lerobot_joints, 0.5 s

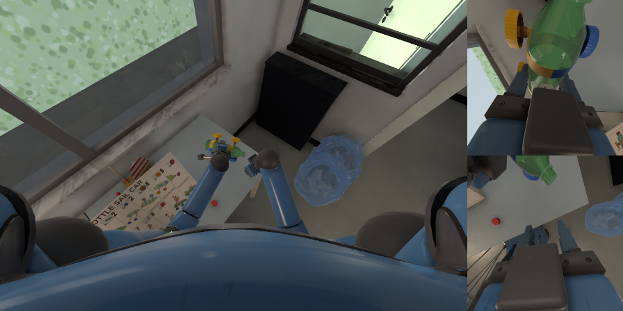R joints -19 -8 122 1 -96 -16, 419 -92 216, 28 13 -95, 58 -82 6, 50. L joints -28 0 93 -26 -53 -65, 559 53 164, 73 1 -69, -68 18 -71, 61. Torso joints 794. Base. Camera 95 -1 941, 48 -1 -88, -2 -100 0
{"right_j1.pos": -19.2, "right_j2.pos": -8.0, "right_j3.pos": 121.8, "right_j4.pos": 1.5, "right_j5.pos": -95.7, "right_j6.pos": -16.2, "right_grip.pos": 53, "left_j1.pos": -27.5, "left_j2.pos": 0.2, "left_j3.pos": 93.1, "left_j4.pos": -25.7, "left_j5.pos": -53.3, "left_j6.pos": -64.5, "left_grip.pos": 65, "t1.pos": 793.9, "forward.pos": 0.0, "left.pos": 0.0, "turn_left.pos": 0.0}

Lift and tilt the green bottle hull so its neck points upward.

{"right_j1.pos": -36.4, "right_j2.pos": -5.4, "right_j3.pos": 107.6, "right_j4.pos": -0.2, "right_j5.pos": -92.5, "right_j6.pos": -19.9, "right_grip.pos": 53, "left_j1.pos": -9.2, "left_j2.pos": 3.8, "left_j3.pos": 91.6, "left_j4.pos": 5.9, "left_j5.pos": -65.1, "left_j6.pos": -96.9, "left_grip.pos": 62, "t1.pos": 793.9, "forward.pos": -0.1, "left.pos": 0.1, "turn_left.pos": 0.0}
